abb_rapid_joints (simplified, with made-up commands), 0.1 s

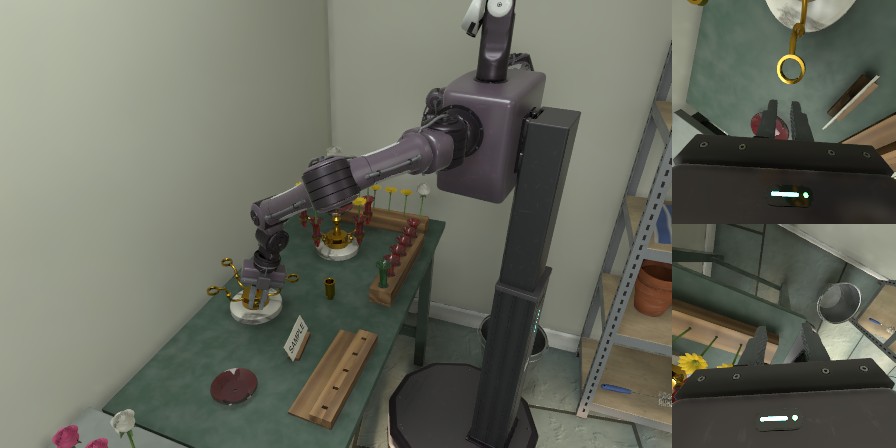R joints 102 84 -126 103 -66 -4 -20, 373 -446 191, 0 0 -100, -78 -62 0, 44. L joints 90 72 -124 93 -50 -18 -119, 456 479 149, 19 22 -96, -71 -64 -29, 17. Torso joints 852. Base. Camera -299 1187 984, 49 -71 -51, -83 -56 -3
T_ROB_R: MoveAbsJ [102.3,83.8,-126.0,103.4,-66.4,-4.1,-20.3], v10, fine, tool0;
T_ROB_R: g_MoveTo 44.2;
T_ROB_L: MoveAbsJ [90.2,72.3,-123.5,93.1,-50.2,-17.7,-118.8], v10, fine, tool0;
T_ROB_L: g_MoveTo 16.7;
Set_torso [851.5];
Set_base [0.0,0.0,0.0];

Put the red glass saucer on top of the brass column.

T_ROB_R: MoveAbsJ [102.3,83.8,-126.0,103.4,-66.5,-4.1,-20.3], v10, fine, tool0;
T_ROB_L: MoveAbsJ [84.7,78.6,-123.5,95.7,-41.5,-24.0,-122.5], v400, fine, tool0;
Set_base [-0.1,0.0,0.0];
